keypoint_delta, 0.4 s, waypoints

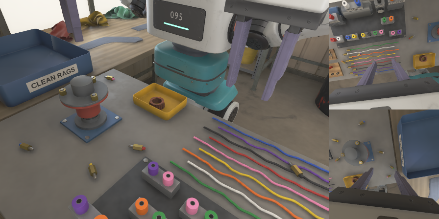R -279 244 694, 0 100 0, -54 0 84, 80. L 157 208 338, 0 100 0, -78 0 63, 56. Base. Camera 1326, 1 62 79, 100 -2 0

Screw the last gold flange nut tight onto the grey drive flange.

R500493527501501503501500503 L500500500500500499500500499 B500500500
